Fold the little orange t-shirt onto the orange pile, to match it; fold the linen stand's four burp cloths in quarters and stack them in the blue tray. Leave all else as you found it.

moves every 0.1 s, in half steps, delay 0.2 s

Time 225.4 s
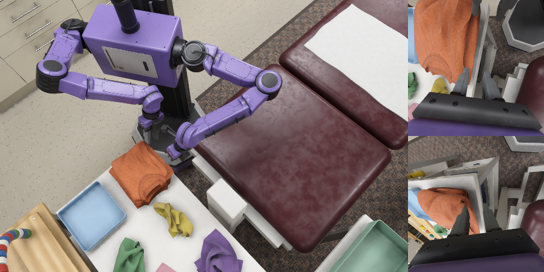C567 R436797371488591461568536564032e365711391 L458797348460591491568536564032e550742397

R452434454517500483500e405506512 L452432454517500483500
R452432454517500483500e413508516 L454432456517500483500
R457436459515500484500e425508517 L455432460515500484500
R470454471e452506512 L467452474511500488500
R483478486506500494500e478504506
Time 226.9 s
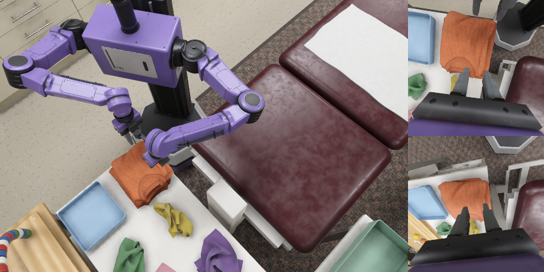C567 R425777360505597475572514568032e342712395 L447777338476597506572514568032e532739373

hold
hold
hold
R516522515501500499496 L516522512501500499496
R532544528503500497492 L532546528504500496492
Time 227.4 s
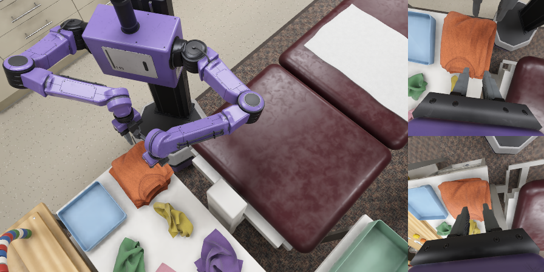C567 R425777360505597475572514568032e342712395 L446777337476597506572514568032e532739373

R546564539504500496500e533524479 L546564539506500494500
R550566540506500494496e535532478 L549568541506500494496
R549568541506500494500e535536478 L549566541506500494500
R546568541507500493500e533538479 L546570541507500493500
R540578539510500490500e525552480 L542578537510500490500
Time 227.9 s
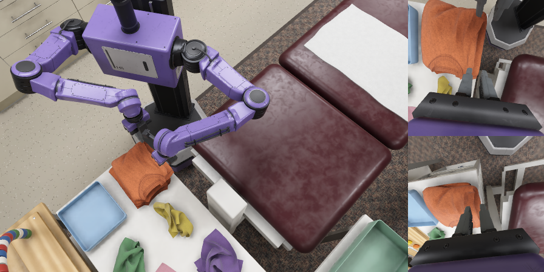C567 R434789367507597478572510568020e348717391 L455789344479597509572510569020e539742380

R535590533512500487500e515562481 L535588533511500488500
R523596522e510566484 L523594522510500490500
R509590508506500494500 L510590510
R494562497 L496562496
R484530488 L486532486
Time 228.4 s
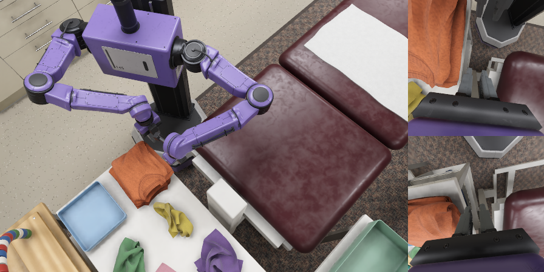C567 R440807373513598485573501569020e353729387 L461807350485598515573500569020e542746384

R480508483 L480508481
R478500479 L477500481
R477500478 L478498479e483510481
R477500478 L478498479e480514481
R478498479 L477498478e478512479
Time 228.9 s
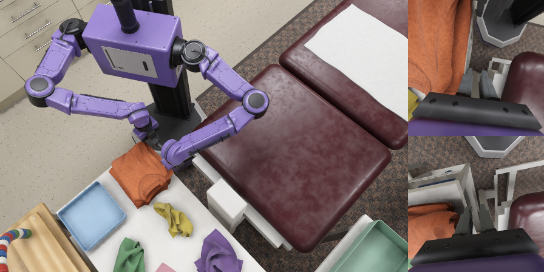C567 R436811369514598485573500569020e350731388 L458811347486598515573500569020e538748380

R478498479 L478498479
L483500486
R491500492
hold
hold
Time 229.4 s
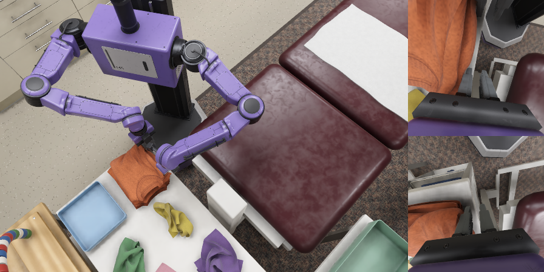C567 R433811366514598485573500569020e346731388 L454811343486598515572500569020e534749376

hold
R514496514e511502497 L514496514
R526488525 L526488525
R528468529 L527468526
R520446519 L520446519
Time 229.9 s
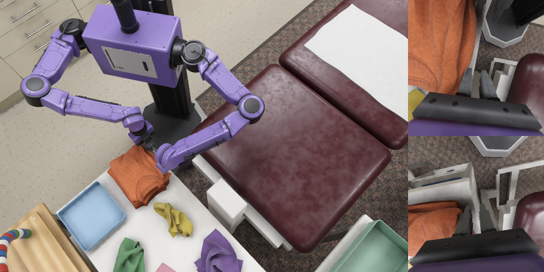C567 R434811367514598485573500569020e348731388 L455811345486598515572500569020e536749378

R510430513e499460507 L512430511
R503426506500500500513e495462509 L506424503500500500513
R481424491503500503500e479462513 L501424482497500494500
R460422475507500507522e471464516 L496424455493502490515
R441422463510500510500e462466519 L490424435490502487500
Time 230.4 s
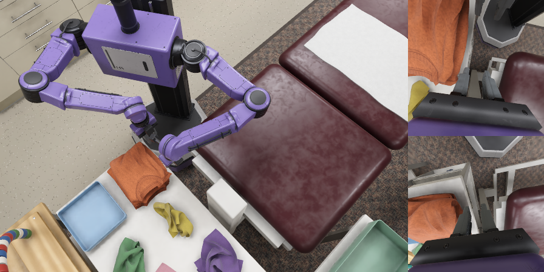C567 R436797370514598485573501569033e348723389 L459797347486598514572501569033e539744381

R433424458513500510513e464468521 L489422428488500489514
R430422458513500510500e469466520 L488422425487500488500
R433424458513500512508e476468519 L490424424487500488507
R444432457513500512500 L492436412487502488500
R455444451513500512507 L495450395488504489508
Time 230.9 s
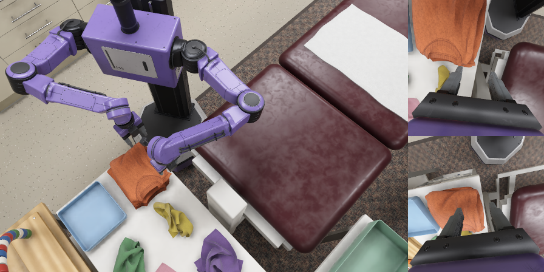C567 R423780362507600493573500569068e341716394 L456780332495600506573500568067e531737372

R463454448513500512500 L497460381487506490500
R468458447513500512508 L497464376486508489507
R468458450512500514500e532486495 L497464376486508489500
R469456451512500514507e535488495 L497464376486508489508
R466456451512500514500e539490493 L497464376486508489500
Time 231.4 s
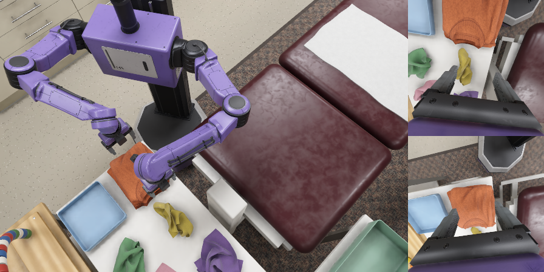C567 R414770351498600503573500569083e344711394 L455771308503600497576500565082e516729364

R469458451512500511500 L499466383486506489500
R478472465509500508500 L500476417
L499488458493502496500
R497494497
L501498499
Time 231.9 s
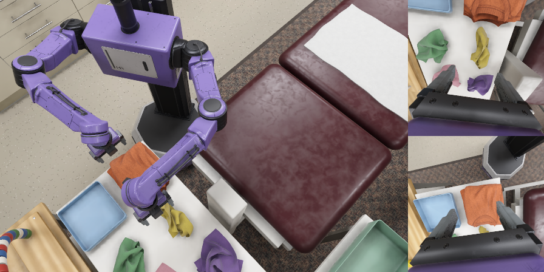C567 R409762342491599510573499569090e351710393 L455765287509599490578499563090e500724359

hold
hold
L504534501504512501486
L511566505509522505473
L517592508513530507500e527552498
